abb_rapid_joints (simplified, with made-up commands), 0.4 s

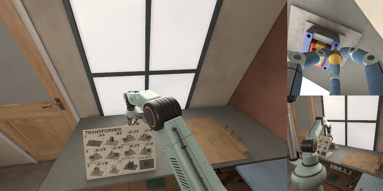R joints -20 49 65 -2 63 -84, 601 218 133, 0 0 -100, -26 97 0, 19, tips 0 -17 146, 14 9 146, -16 9 146. Torso joints 321. Base. Camera 57 198 734, 84 -11 -53, -13 -99 0
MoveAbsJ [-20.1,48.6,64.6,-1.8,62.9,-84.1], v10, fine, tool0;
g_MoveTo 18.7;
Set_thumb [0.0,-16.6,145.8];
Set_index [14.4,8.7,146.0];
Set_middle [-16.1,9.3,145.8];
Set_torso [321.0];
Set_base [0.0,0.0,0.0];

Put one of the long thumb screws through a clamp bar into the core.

MoveAbsJ [-20.0,49.3,65.0,-1.8,61.8,-84.1], v30, fine, tool0;
g_MoveTo 3.7;
Set_thumb [0.0,-0.9,137.2];
Set_index [-5.4,-2.1,134.0];
Set_middle [3.6,-3.5,133.3];
